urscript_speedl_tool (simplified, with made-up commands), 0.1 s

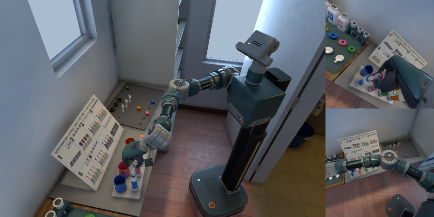R -108 777 508, -2 100 1, -99 -2 14, 12, tips 15 27 124, 15 66 125, 7 44 66, -10 42 59, -22 40 54. Base. Camera 1002, 2 66 75, 100 -2 0

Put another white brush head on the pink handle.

speedl(in_tool([-0.009, 0.005, -0.077, 0.00, 0.00, 0.00]), a=5)
rq_move(210)
set_thumb([0.000, 0.000, 0.000])
set_index([0.000, 0.000, 0.000])
set_middle([0.000, 0.008, 0.011])
set_ring([0.000, 0.000, 0.000])
set_little([0.000, 0.000, 0.000])
set_base([0.000, 0.000, 0.00])
